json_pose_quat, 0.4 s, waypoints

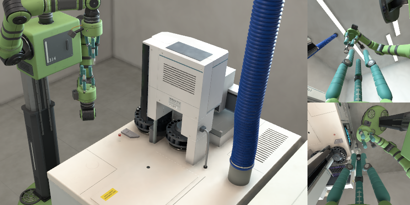R 362 -2 343, 0 0 -100, -93 -38 0, 14. L 329 -20 263, 0 0 100, -100 -9 0, 27. Camera 1555 -1031 1096, -54 65 -53, 76 65 4
{"right": {"position": [0.362, -0.002, 0.343], "rotation": [0.002, 0.829, -0.559, 0.000], "gripper": 0.014}, "left": {"position": [0.329, -0.020, 0.263], "rotation": [0.675, 0.000, 0.002, 0.738], "gripper": 0.027}}

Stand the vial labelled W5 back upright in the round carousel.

{"right": {"position": [0.458, 0.066, 0.224], "rotation": [-0.002, 0.766, -0.642, 0.000], "gripper": 0.000}, "left": {"position": [0.330, -0.020, 0.262], "rotation": [0.675, 0.001, 0.001, 0.737]}}
